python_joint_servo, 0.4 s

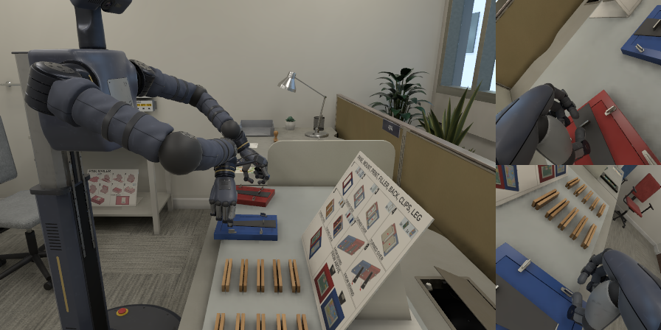R joints 67 11 -99 92 58 -115 167, 440 -72 78, 0 0 -100, 13 -99 0, 6, tips 17 32 106, 18 62 108, 6 43 74, -10 41 66, -21 39 60. L joints 57 63 -87 115 32 -48 57, 487 237 91, 0 0 -100, -96 27 0, 6, tips 18 -31 107, 18 -62 108, 7 -43 74, -10 -40 66, -22 -39 60. Torso joints 726. Base. Camera 600 -990 541, -11 95 -29, 99 11 -1
right.servo_j([1.163, 0.197, -1.724, 1.610, 1.018, -1.998, 2.915])
right.gripper.move(0.006)
right.move_thumb(0.017, 0.032, 0.106)
right.move_index(0.018, 0.062, 0.108)
right.move_middle(0.006, 0.043, 0.074)
right.move_ring(-0.010, 0.041, 0.066)
right.move_little(-0.021, 0.039, 0.060)
left.servo_j([0.988, 1.106, -1.517, 2.013, 0.566, -0.830, 0.990])
left.gripper.move(0.006)
left.move_thumb(0.018, -0.031, 0.107)
left.move_index(0.018, -0.062, 0.108)
left.move_middle(0.007, -0.043, 0.074)
left.move_ring(-0.010, -0.040, 0.066)
left.move_little(-0.022, -0.039, 0.060)
torso.move(0.726)
base.move(0.000, 0.000, 0.000)

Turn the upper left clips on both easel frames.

right.move_index(0.018, 0.061, 0.108)
right.move_middle(0.006, 0.043, 0.073)
right.move_little(-0.021, 0.039, 0.059)
left.servo_j([0.963, 1.073, -1.502, 1.957, 0.532, -0.844, 1.049])
